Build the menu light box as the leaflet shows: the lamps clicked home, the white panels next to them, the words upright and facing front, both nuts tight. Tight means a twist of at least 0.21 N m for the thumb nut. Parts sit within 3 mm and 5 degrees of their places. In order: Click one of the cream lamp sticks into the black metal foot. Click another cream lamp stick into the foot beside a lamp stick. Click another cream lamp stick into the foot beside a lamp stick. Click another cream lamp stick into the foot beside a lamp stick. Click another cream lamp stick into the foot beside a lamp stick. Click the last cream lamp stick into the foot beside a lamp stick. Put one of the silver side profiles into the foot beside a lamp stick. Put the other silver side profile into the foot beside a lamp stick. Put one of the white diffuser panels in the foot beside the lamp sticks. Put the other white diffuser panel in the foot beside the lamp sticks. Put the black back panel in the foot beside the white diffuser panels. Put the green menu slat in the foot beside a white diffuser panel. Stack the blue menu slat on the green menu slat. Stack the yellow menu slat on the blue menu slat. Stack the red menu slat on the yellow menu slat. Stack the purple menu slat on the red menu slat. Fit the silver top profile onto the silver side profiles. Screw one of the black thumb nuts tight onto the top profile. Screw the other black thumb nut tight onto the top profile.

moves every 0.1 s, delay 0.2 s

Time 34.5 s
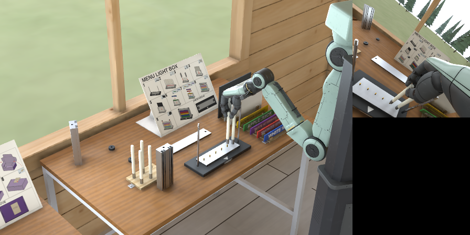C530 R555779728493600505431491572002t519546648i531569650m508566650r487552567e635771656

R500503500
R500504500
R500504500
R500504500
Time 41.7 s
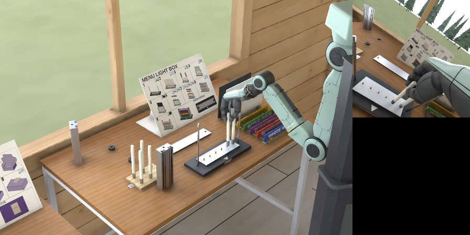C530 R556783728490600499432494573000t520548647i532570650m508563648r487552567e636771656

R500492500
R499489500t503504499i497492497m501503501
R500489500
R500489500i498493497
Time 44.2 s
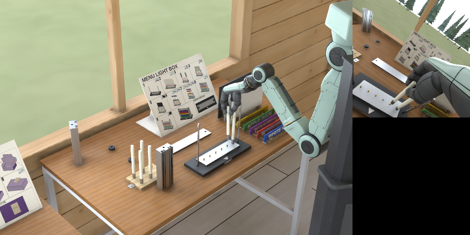C530 R555776730491600498431495573000t520547647i531571650m508563648r487552567e632771661

hold
hold
hold
R500496500
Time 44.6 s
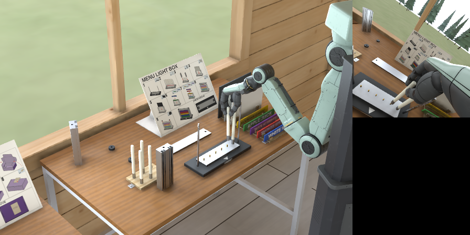C530 R555777730491600498431495573000t520547648i531571650m508563648r487552567e633771660

R500492500
R500492500
R500494500
R500496500
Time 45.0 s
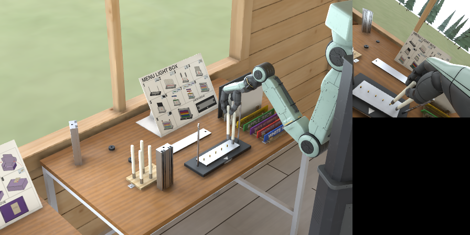C530 R555774730491600498432495573000t520547648i531571650m508563648r487552567e632770661

Rt500505499
hold
hold
R500501499
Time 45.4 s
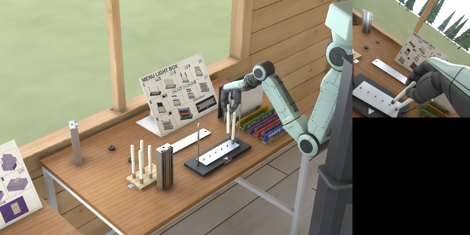C530 R555773730491600498432495573000t519548648i531571650m508563648r487552567e631770662

R500503499501500501500
R500504499t501505498
R500504499i498491497
R500504500
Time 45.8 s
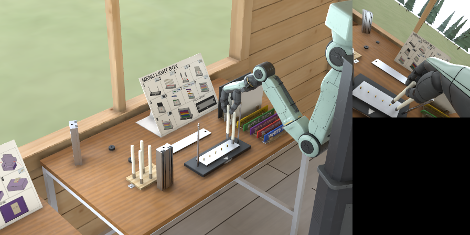C530 R555774730490599499432494573000t519548648i531571650m508563648r487552567e632771661

R500504500
R500504500t501506499i497490497
R500504500
Rt501506498
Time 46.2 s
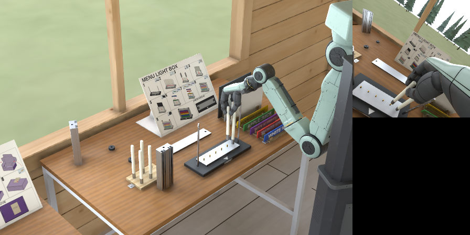C530 R555776730490599499432494573000t520548648i531571650m508563648r487552567e633771660

Ri498491497
Rt501507498
Ri498490497
hold
